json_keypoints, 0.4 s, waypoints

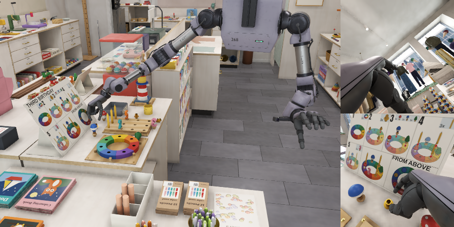R 404 -755 51, 40 24 -88, 40 -91 -6, 17, tips 15 24 125, 22 69 126, 5 43 74, -11 40 66, -27 38 60. L 602 334 270, 84 30 -45, -42 -16 -89, 96, tips 15 12 123, 26 -105 124, 5 -106 125, -16 -106 122, -40 -102 103. Base. Camera 1654 290 779, -83 -38 -41, -42 91 -1
{"right": {"points": [355.5, -783.2, 156.6, 396.5, -737.8, 51.6, 411.5, -771.7, 49.4], "thumb": [15.3, 24.1, 124.6], "index": [22.4, 68.9, 125.8], "middle": [5.0, 43.5, 74.5], "ring": [-11.3, 40.1, 66.2], "little": [-27.0, 37.6, 59.6]}, "left": {"points": [500.8, 298.0, 323.7, 577.6, 324.1, 217.9, 626.3, 343.0, 321.5], "thumb": [15.0, 12.0, 123.1], "index": [25.9, -105.4, 124.4], "middle": [5.0, -106.2, 125.3], "ring": [-16.1, -106.3, 121.7], "little": [-39.7, -102.0, 103.2]}, "base": [0.0, 0.0, 0.000]}

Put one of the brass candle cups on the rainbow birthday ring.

{"right": {"points": [369.9, -774.2, 125.5, 411.3, -730.2, 20.4, 425.3, -762.0, 18.3], "thumb": [15.3, 26.1, 124.6], "index": [22.4, 67.4, 125.8], "middle": [5.0, 42.8, 74.3], "ring": [-11.3, 40.4, 66.4], "little": [-27.0, 37.6, 59.9]}, "left": {"points": [500.6, 297.9, 323.4, 577.4, 323.9, 217.6, 626.1, 342.7, 321.2]}, "base": [-0.1, -0.1, 0.000]}
